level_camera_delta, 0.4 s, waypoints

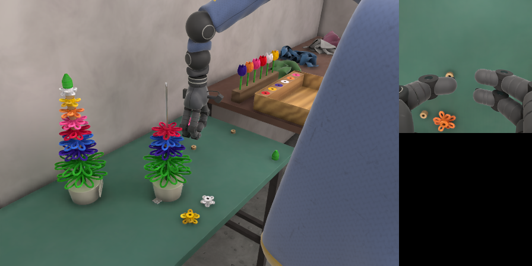R 8 586 1042, 1 100 -1, -41 -1 -91, 23, tips 0 -24 158, 15 22 160, -15 22 160. Camera 674, 1 49 87, 100 -3 0

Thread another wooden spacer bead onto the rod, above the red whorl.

R486549546501501500501t500500500i500500500m500501500
